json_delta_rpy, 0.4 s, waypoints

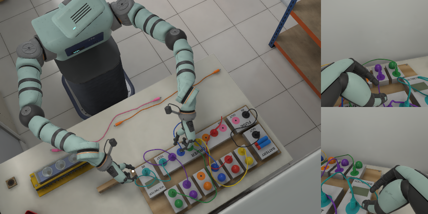R 800 -85 953, 9 64 -77, 99 -17 -2, 9, tips 13 24 104, 13 55 105, 5 36 62. L 806 108 988, 11 -62 -78, -98 -18 0, 11, tips 13 -23 104, 13 -56 105, 5 -37 63. Base. Camera 1077 -110 2180, -34 18 -92, 50 87 -1

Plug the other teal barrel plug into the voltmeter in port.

{"right": {"position": {"x": 0.3, "y": -0.2, "z": -0.6}, "grip": 0.44, "thumb": {"thumb_x": -1.0, "thumb_y": -20.4, "thumb_z": 2.0}, "index": {"index_x": -1.0, "index_y": 22.4, "index_z": 2.0}, "middle": {"middle_x": -0.5, "middle_y": -0.1, "middle_z": -0.1}}, "left": {"position": {"x": 0.1, "y": -0.2, "z": -0.3}, "thumb": {"thumb_x": -0.1, "thumb_y": -0.1, "thumb_z": 0.0}, "index": {"index_x": -0.1, "index_y": 0.0, "index_z": 0.0}, "middle": {"middle_x": -0.1, "middle_y": 0.1, "middle_z": -0.2}}}
